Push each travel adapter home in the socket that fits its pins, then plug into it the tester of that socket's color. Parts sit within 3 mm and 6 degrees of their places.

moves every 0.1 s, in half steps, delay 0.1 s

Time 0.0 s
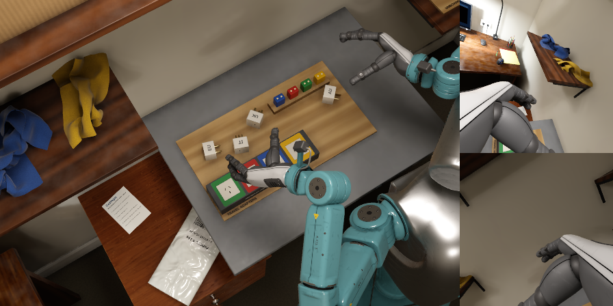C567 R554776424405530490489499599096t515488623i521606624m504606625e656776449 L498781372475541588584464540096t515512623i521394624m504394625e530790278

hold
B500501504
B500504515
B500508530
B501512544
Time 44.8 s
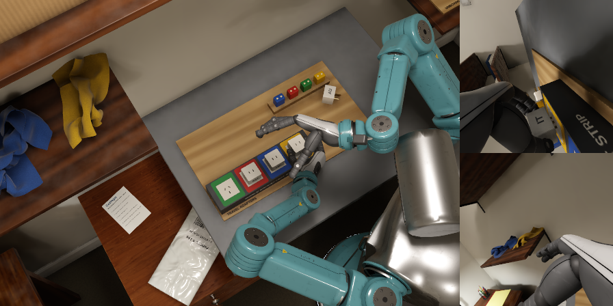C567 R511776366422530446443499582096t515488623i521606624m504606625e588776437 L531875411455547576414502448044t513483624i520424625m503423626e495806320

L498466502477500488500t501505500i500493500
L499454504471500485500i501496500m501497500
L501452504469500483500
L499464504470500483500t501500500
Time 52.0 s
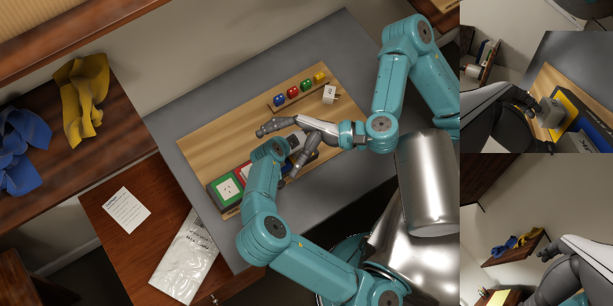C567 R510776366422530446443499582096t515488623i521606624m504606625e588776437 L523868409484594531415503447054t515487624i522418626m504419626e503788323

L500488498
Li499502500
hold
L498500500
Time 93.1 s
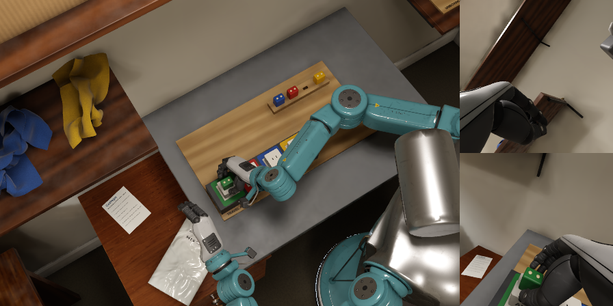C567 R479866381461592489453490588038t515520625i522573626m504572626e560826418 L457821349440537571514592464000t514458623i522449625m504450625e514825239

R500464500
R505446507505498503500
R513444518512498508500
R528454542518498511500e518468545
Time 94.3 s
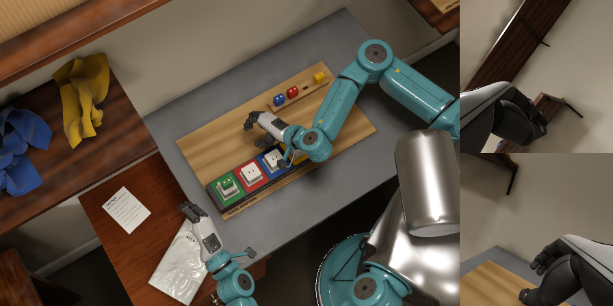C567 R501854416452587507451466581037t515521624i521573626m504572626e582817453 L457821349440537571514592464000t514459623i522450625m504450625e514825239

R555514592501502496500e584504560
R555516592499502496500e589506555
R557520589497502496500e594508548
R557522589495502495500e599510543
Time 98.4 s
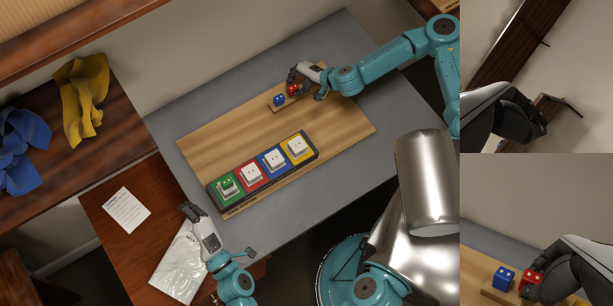C567 R528870459458590492455487588017t515528625i521559626m504561625e625823471 L457821349440537571514592464000t514459624i522450625m504450625e514825239

R464434425e431466488
R460448414e418472482
R457458408e410474476 Lt501497499i499503499
R455468407e407480468
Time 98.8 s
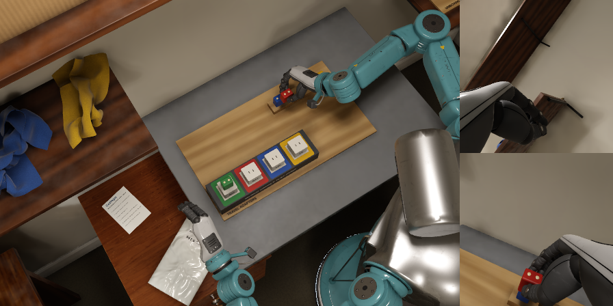C567 R520858443458590491454487588017t515528625i521559626m504561625e609816467 L457821349440537571514592464000t514459624i522450625m504450625e514825239

R454474405e405484460 Li500502499
R454480403e406484452 Lt501498499i500502499
R452486403500498500500e408484443
R452492403e414492438
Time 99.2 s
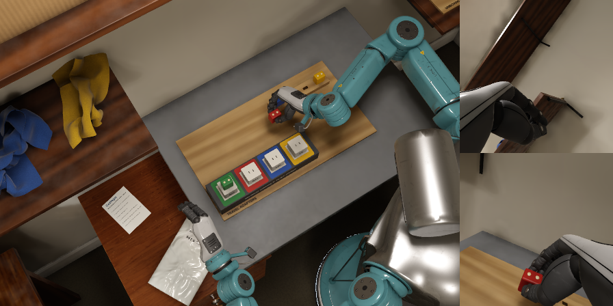C567 R511852423458590491454487588017t515528625i521559626m504561625e589813457 L457821349440537571514592464000t514459623i522450625m504450625e514825239

R454498403e419496433
R457506406e427502432
R460514414e435504431
R465522429e448510438
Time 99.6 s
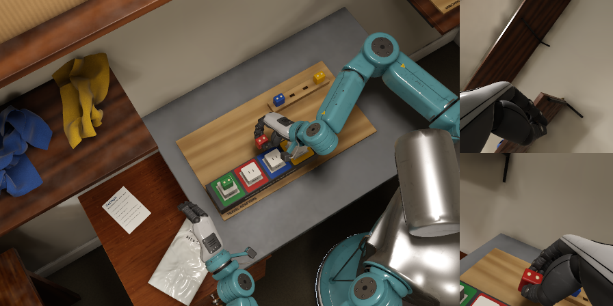C567 R501853403459591491453487588017t515528625i521559626m504561625e574812443 L457821349440537571514592464000t514459623i522450625m504450625e514825239

R474526444
R483528464
R492530481500498500500
R497518492t504522493
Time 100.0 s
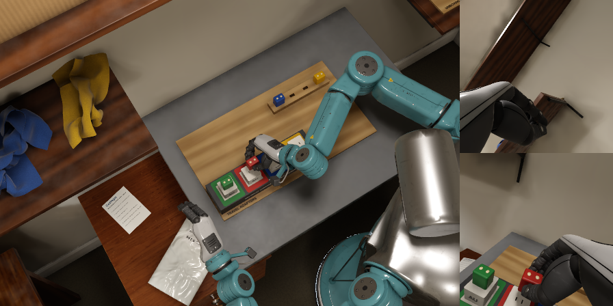C567 R497858393459591491453487588017t515528625i521559626m504561625e568816435 L457821349440537571514592464000t514459623i522450625m504450625e514825239

R500506498 Lt501497500i499503499
hold
hold
Li500502499
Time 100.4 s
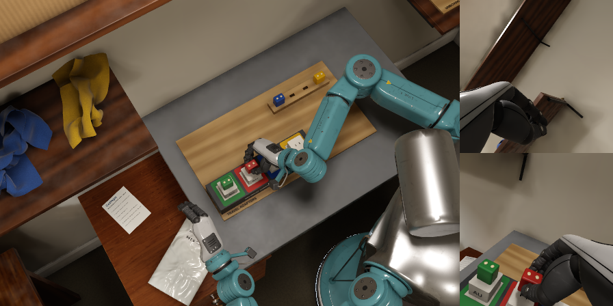C567 R496860392458591491453487587017t516528625i521559626m504560625e568816435 L457821349440537571514592464000t514459624i521449625m504450625e514825239

R498502500498502498500 Lt501498499
R496508503493504497500
R497510505493504497500
R499508504
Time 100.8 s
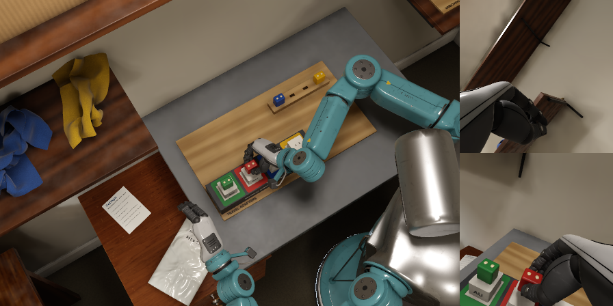C567 R496861392460591489454491589017t516528625i521559626m504560625e568818435 L457821349440537571514592464000t514459624i522449625m504450625e514825239

R500506502
R500506500
R500508500
R500510500
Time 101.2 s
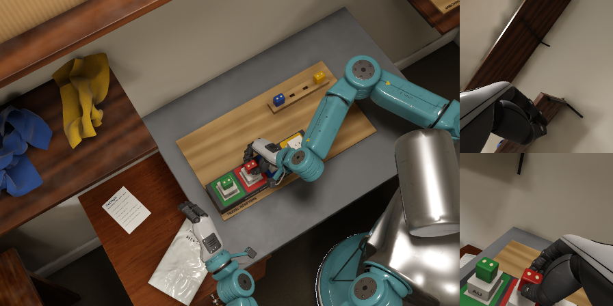C567 R496862393460591489455491589017t516528625i521559626m504560625e568818436 L457821349440537571514592464000t514459624i522449625m504450625e514825239

R502508500
R500506500
R500504500
hold
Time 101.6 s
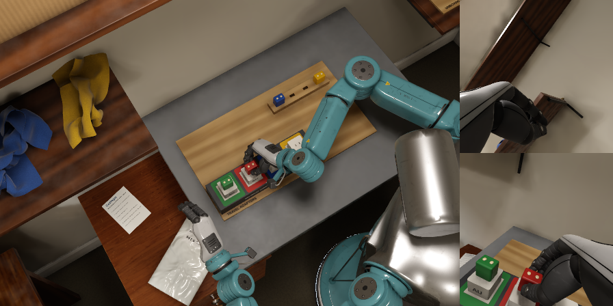C567 R496863393460591489455491589017t516528625i521559626m504560625e568819436 L457821349440537571514592464000t514459624i522449625m504450625e514825239

hold
R500512500t504534486i498477490m500491496
R500520500502498498500t506548473i498467482m501485493
R500526500t506550470i496466480m501484492
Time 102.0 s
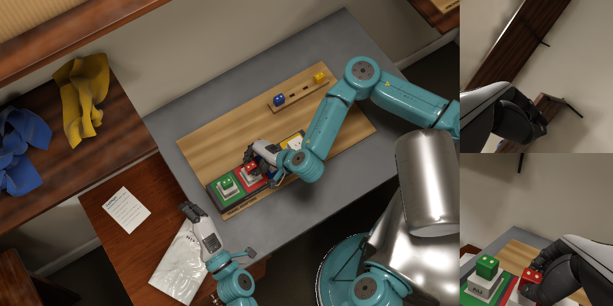C567 R496865392460591489454491588016t517529624i525558626m504560625e568820436 L457821349440537571514592464000t514459624i522449625m504450625e514825239

R498528500t506550470i494465480m501483492e497506496
R500534500504500497500
R500538500
R498532500501498496500t506548471i497463479m499482491
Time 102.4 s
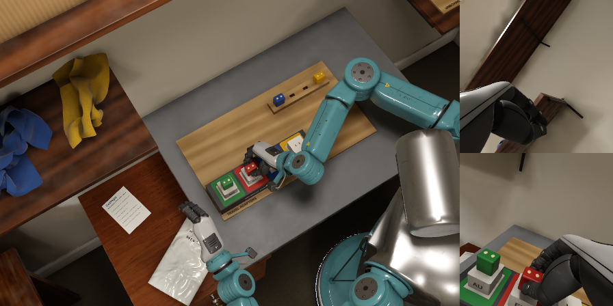C567 R496867392459591490454489588015t517530624i522560626m507561625e567820435 L457821349440537571514592464000t514459624i522449625m504450625e514825239

R498530502
R496518501
R496506501
R496504499
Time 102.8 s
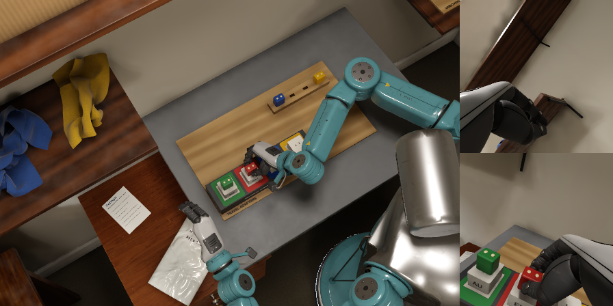C567 R496867393461591489453490588015t518530624i522559626m507560625e568820435 L457821349440537571514592464000t514459624i522449625m504450625e514825239

hold
Lt501497499i499503499
hold
Lt501498499
R498504500t502528490i498480492m499491496
R498500500t501500500i500499500m500499500 Li500502499
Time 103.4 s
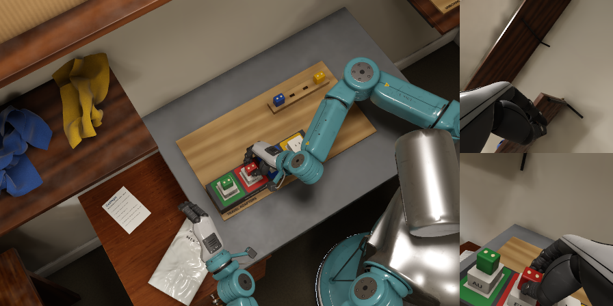C567 R496866392461592490453490588015t517530624i522560626m507560625e567820435 L457821349440537571514592464000t514459623i521450625m504450625e514825239

R498498500t500499500i500501500m500501500
Rt500499500i500502500m500502500
R498500498t500500499i500502499m500502499
Rt500499499i500502499m501503499
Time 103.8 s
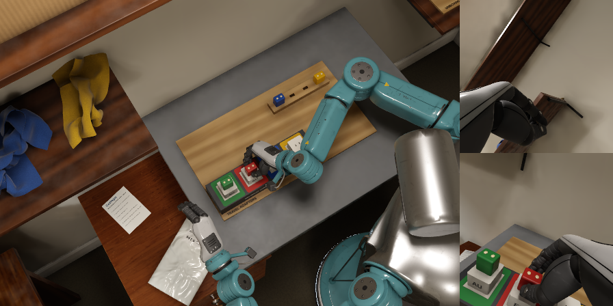C567 R496866392461592490453490588021t517526624i522562626m507562625e567820435 L457821349440537571514592464000t514459623i521449625m504450625e514825239

Rt500494499i500510499m500508500
Rt499491500i499511500m498510501
Rt499495501i499508500m497507501
Rt499499501
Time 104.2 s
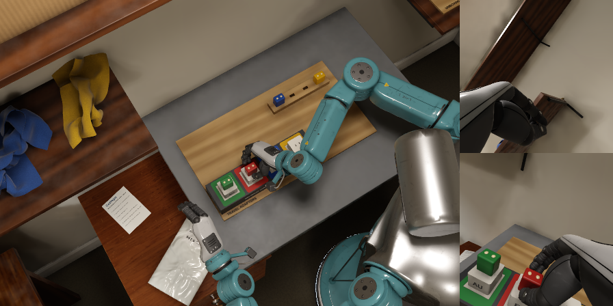C567 R496866392461592490453490588038t516519624i521572626m506572626e567820435 L457821349440537571514592464000t514459623i521449625m504450625e514825239

hold
R500496500t499502500
R500476500
R503454504
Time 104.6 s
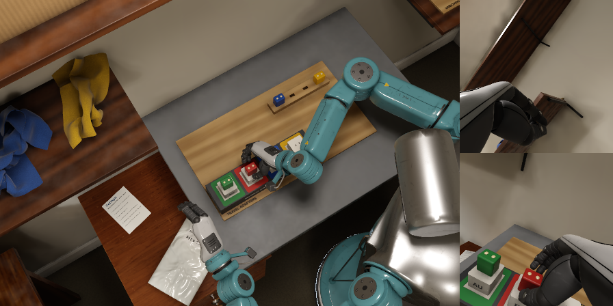C567 R496864392461592490453490588036t515521625i521572626m505572626e567819435 L457821349440537571514592464000t514459623i521449625m504450625e514825239

R516442521502500498500e516462520
R531442545504500497500e531460539
R545462569504500497500e547472557
R554482584503500495500e562486570
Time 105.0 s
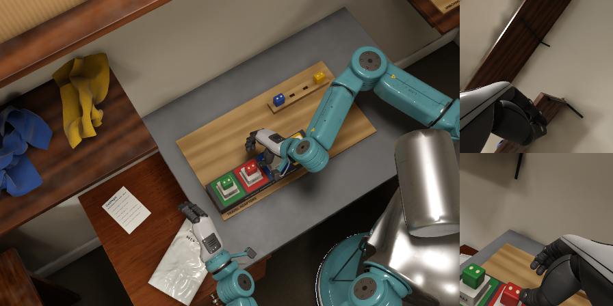C567 R502854401462592491453489588036t515521624i521572626m505572626e573812442 L457821349440537571514592464000t514459623i521449625m504450625e514825239

R559496591503500495500e572496574
R560502593503500495500e580498571
R561506593503500495500
R561508591
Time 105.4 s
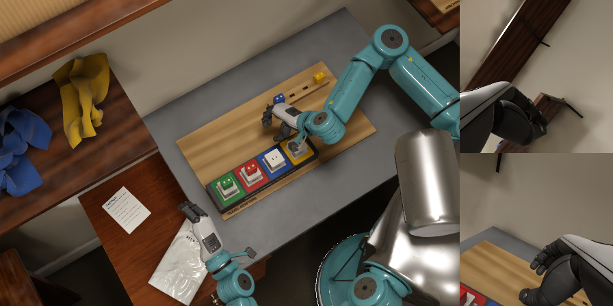C567 R514853420465593493452489587036t515521624i521572626m505572626e590812457 L457821349440537571514592464000t514459623i521449625m504450625e514825239

R559510591504502497500
R559512591504500497500e598510545
R559514591503500495500e602506538
R559514591e605508530
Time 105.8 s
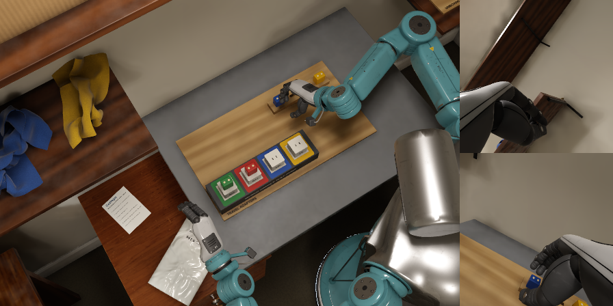C567 R527856439467594495452488587036t515521624i521572626m505572626e610814467 L457821349440537571514592464000t514459623i521449625m504450625e514825239

R559516589504500497500
R561520589504500497500
R559524589503500495500
R556526587
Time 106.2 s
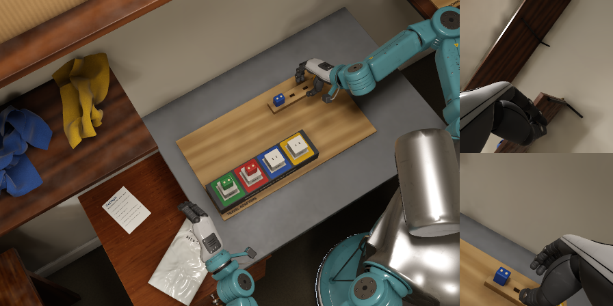C567 R539860458469595497452487587036t515521624i521572626m505572626e632818471 L457821349440537571514592464000t514459623i521449625m504450625e514825239

R551528580503502495500
R545528569
R534530551504500497500
R525530536504500497500
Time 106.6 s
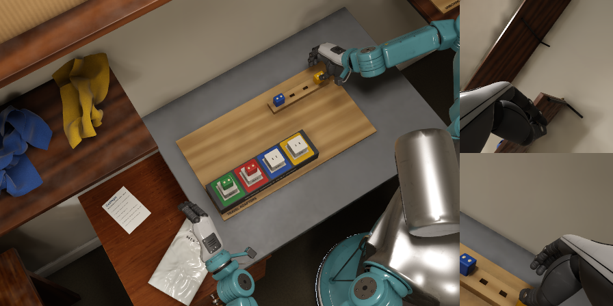C567 R549866472471596499452486587036t515521624i521572626m505572626e646821470 L457821349440537571514592464000t514459623i521449625m504450625e514825239

R513520518
hold
hold
hold
hold
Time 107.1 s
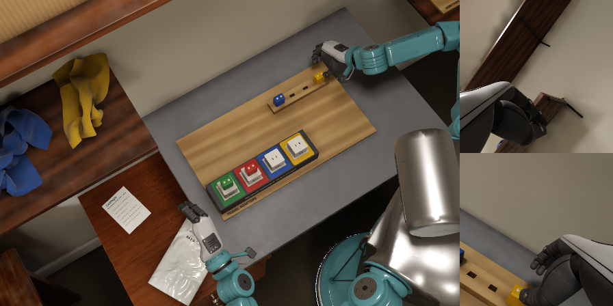C567 R550868475472596500452486586036t515521624i521572626m505572626e648822469 L457821349440537571514592464000t514459623i521449625m504450625e514825239

Re498492500
R498500500
Re496480501
Re498474500
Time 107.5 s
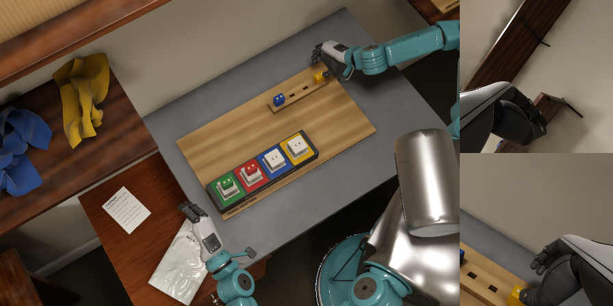C567 R550869475472596500452486586036t515521624i521572626m505572626e647820469 L457821349440537571514592464000t514459623i521449625m504450625e514825239

Re496474499
Re500478500
hold
hold
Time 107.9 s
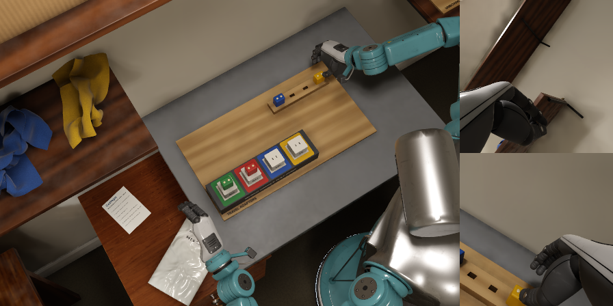C567 R550868475472596500452486586036t515521624i521572626m505572626e647815469 L457821349440537571514592464000t514459623i521449625m504450625e514825239

hold
hold
hold
hold
R502522498500500498500t500499500i500501500m500501500
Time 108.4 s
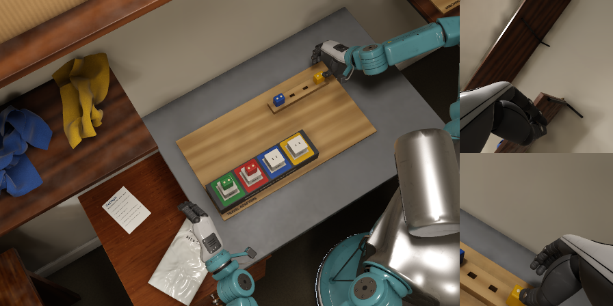C567 R550868475472596500452486586036t515521624i521572626m505572626e647815469 L457821349440537571514592464000t514459623i521449625m504450625e514825239

R503542493
R501550496e488508502
R500546498e488504502
R500536500
